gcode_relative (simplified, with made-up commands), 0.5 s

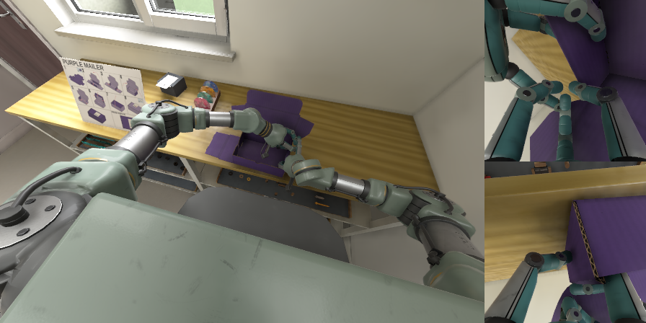R 495 -90 40, 61 11 -79, 41 81 43, 77, tips 0 5 139, 19 15 151, -96 56 128. L 538 -86 105, 16 -79 -59, -1 59 -81, 12, tips 0 15 147, 12 -6 146, -12 -7 146. Base. Head 15 59. Camera 92 17 659, 49 13 -86, 26 -97 0

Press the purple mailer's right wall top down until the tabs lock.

T1 G91 G1 X0.0 Y0.0 Z0.0 A0.0 B0.0 C0.0 S61.4
T2 G91 G1 X0.2 Y0.6 Z-26.4 A0.0 B0.0 C0.3 S14.8
T2 M100 (index) 0.3 -0.2 0.3
